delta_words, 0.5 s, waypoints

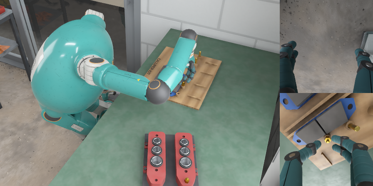R 201 904 1064, 0 100 0, 83 0 56, 23, tips 0 -20 146, 12 19 147, -12 21 146. L -261 1595 1588, 0 100 0, 10 0 -100, 126, tips 0 75 145, 12 -74 147, -12 -74 147. Base. Camera 1812, 0 68 73, 100 0 0

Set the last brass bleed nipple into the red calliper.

R down 15 tipright 1 close 17t500510500i500491500m500493500 L right 0 B500500500
